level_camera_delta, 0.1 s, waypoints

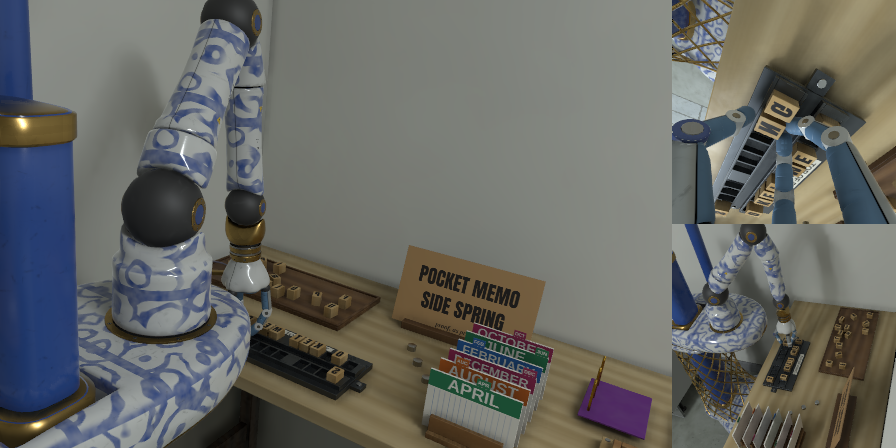R -119 575 1081, 6 100 -1, 54 -3 84, 27, tips 0 -42 146, 11 4 147, -9 5 147. Base. Camera 611, 3 30 95, 99 -10 0

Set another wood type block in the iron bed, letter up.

R500500502499500500499t500500500i495504501m499500500 B500500500
